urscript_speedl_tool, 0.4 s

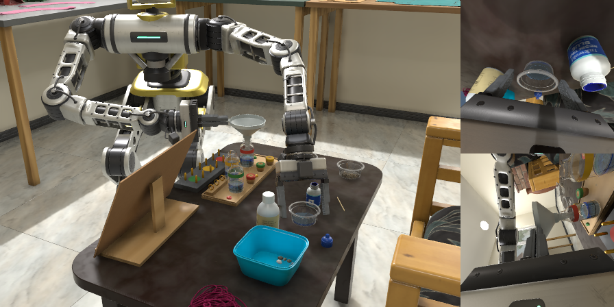R -21 440 1264, 100 -3 -3, 3 100 2, 0. L 169 560 962, 6 87 -50, 99 0 13, 90. Base. Camera 586, 0 39 92, 100 1 0

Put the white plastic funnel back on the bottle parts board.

speedl(in_tool([0.036, -0.097, 0.001, 0.00, 0.00, 0.00]), a=5) # right
rq_move(254) # right
speedl(in_tool([-0.062, 0.000, -0.106, -0.02, 0.00, 0.01]), a=5) # left
rq_move(42) # left
set_base([0.000, 0.000, 0.000])
